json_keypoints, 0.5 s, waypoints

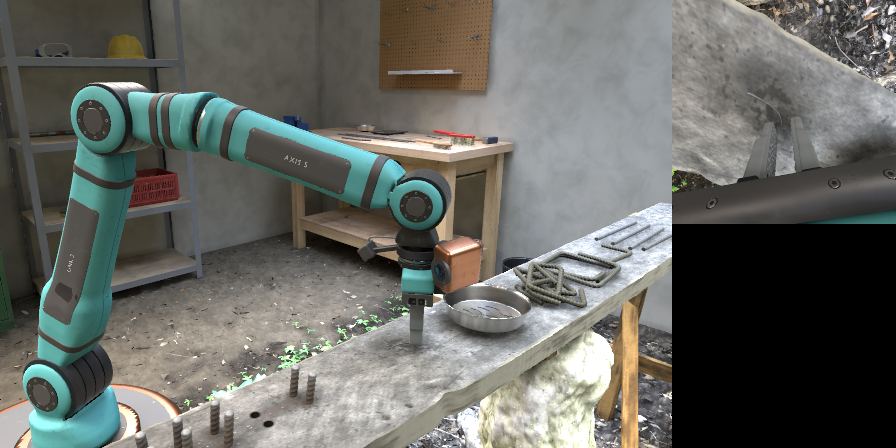R 791 -183 18, 0 0 -100, 10 99 0, 17. Camera 716 -947 419, -7 96 -27, 100 7 -1
{"arm": {"points": [790.4, -183.1, 138.1, 788.8, -201.5, 18.1, 792.5, -164.5, 18.1]}}

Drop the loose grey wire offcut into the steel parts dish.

{"arm": {"points": [789.9, -182.9, 131.5, 788.4, -201.3, 11.5, 792.0, -164.3, 11.5]}}
